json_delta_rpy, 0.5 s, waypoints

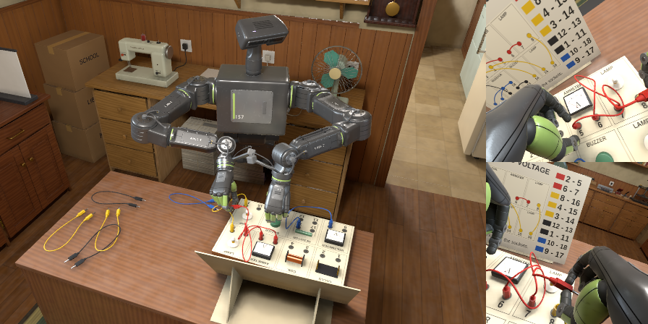R 492 -35 910, 26 31 -91, 93 -32 16, 1, tips 17 34 106, 19 56 108, 7 45 62, -10 43 56, -22 42 51. L 528 95 933, -32 1 -95, -93 16 32, 12, tips 15 -28 125, 15 -66 125, 6 -43 74, -10 -41 66, -21 -39 59. Base. Camera 1494 65 1827, -81 -6 -58, -8 100 1

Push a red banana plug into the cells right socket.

{"right": {"position": {"x": -0.9, "y": 0.2, "z": 0.6}, "rotation": {"roll": -0.1, "pitch": 0.0, "yaw": 0.0}, "grip": 0.00, "thumb": {"thumb_x": 1.0, "thumb_y": 11.8, "thumb_z": -6.2}, "index": {"index_x": 3.0, "index_y": -12.9, "index_z": -8.9}, "middle": {"middle_x": 0.0, "middle_y": -1.0, "middle_z": 0.8}, "ring": {"ring_x": -0.4, "ring_y": -0.5, "ring_z": -0.2}, "little": {"little_x": 0.4, "little_y": 0.0, "little_z": -0.1}}, "left": {"position": {"x": -8.4, "y": -20.7, "z": 20.0}, "rotation": {"roll": 3.0, "pitch": 19.6, "yaw": 35.7}, "grip": 0.13, "thumb": {"thumb_x": -0.7, "thumb_y": -0.4, "thumb_z": 0.0}, "index": {"index_x": -0.2, "index_y": -0.6, "index_z": 0.0}, "middle": {"middle_x": -0.3, "middle_y": -0.3, "middle_z": -0.3}, "ring": {"ring_x": 0.0, "ring_y": 0.8, "ring_z": 0.5}, "little": {"little_x": -0.1, "little_y": 0.6, "little_z": 0.5}}, "base": {"forward": -0.3, "left": -0.4, "turn_left": 0.0}}
